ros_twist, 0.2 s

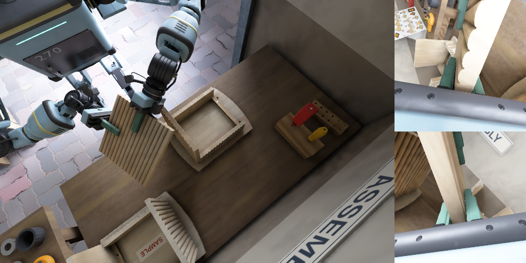R 523 49 248, 91 41 0, 24 -53 82, 18. L 562 115 279, 31 -75 -58, -24 53 -81, 18. Base. Camera 881 197 880, -32 12 -94, 51 86 -6

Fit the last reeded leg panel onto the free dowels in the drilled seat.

right_twist: {linear: {x: 0.001, y: 0.000, z: -0.002}, angular: {x: -0.01, y: 0.04, z: 0.00}}
right_gripper: {position: 0.000}
left_twist: {linear: {x: 0.000, y: 0.000, z: 0.000}, angular: {x: 0.00, y: 0.00, z: 0.00}}
left_gripper: {position: 0.000}
cmd_vel: {linear: {x: 0.000, y: 0.000}, angular: {z: 0.00}}
